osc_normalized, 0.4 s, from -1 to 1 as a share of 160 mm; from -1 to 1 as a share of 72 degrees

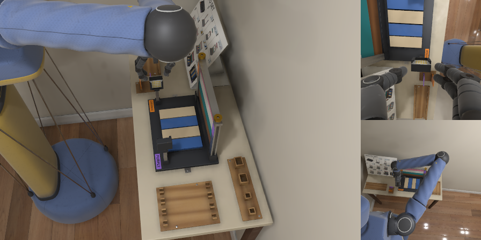R 570 -127 1072, 1 -1 -100, -100 10 -1, 65, tips 0 -44 176, 15 43 178, -15 43 178. Base. Camera 455 -1075 2066, 13 57 -81, 97 -22 0

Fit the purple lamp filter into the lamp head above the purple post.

[-0.008, 0.166, 0.097, -0.004, 0.009, 0.000, 0.48, 0.000, 0.083, 0.000, 0.000, -0.077, 0.000, 0.000, -0.084, 0.000, 0.000, 0.000, 0.000]
